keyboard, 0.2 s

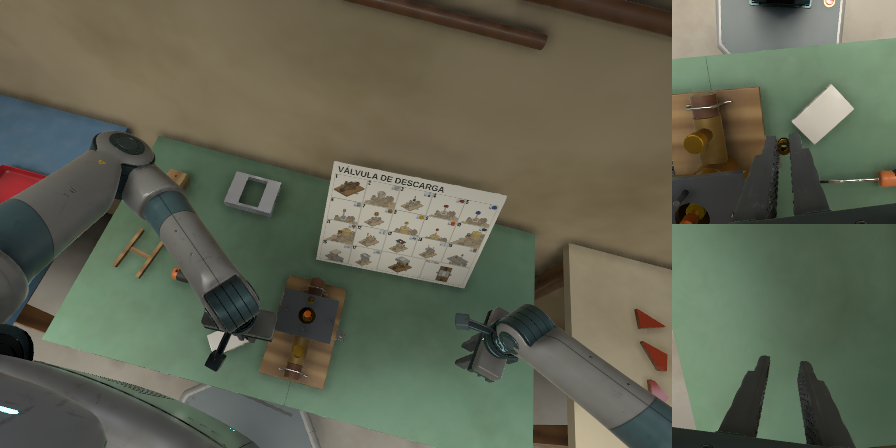R 378 889 133, 0 100 0, 48 0 88, 31. L -104 900 169, 0 100 0, -98 0 18, 12. Base. Camera 1037, 9 89 45, 100 -10 0

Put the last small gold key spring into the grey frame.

L> d41 r19 w6 x12
